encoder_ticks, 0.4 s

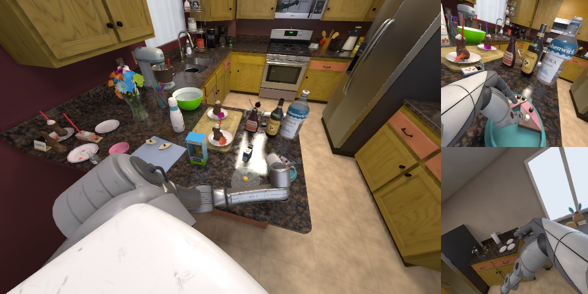R joints 15 100 48 132 -112 100 -52, 443 -396 667, 89 20 -42, 27 -95 13, 104, tips 9 -10 133, 25 112 135, 7 113 135, -11 113 131. L joints 21 13 -38 88 -31 -76 134, 704 159 76, 69 -24 -68, -33 -95 0, 10, tips 15 -32 134, 17 -69 136, 7 -47 79, -11 -43 71. Torso joints 915. Base. Head 43 45. Camera 114 53 700, 51 48 -71, 69 -73 0
2218,3183,2589,3552,773,3189,1459,104,9,-10,133,25,112,135,7,113,135,-11,113,131,2290,2194,1619,3052,1696,1182,3577,10,15,-32,134,17,-69,136,7,-47,79,-11,-43,71,915,0,0,2048,2542,2564

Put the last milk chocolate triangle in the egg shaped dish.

2217,3183,2588,3551,772,3188,1458,104,9,-10,133,25,112,135,7,113,135,-11,113,131,2159,2249,1631,3242,1662,1118,3554,10,15,-32,134,16,-69,136,7,-47,80,-11,-43,71,915,0,0,2048,2541,2564
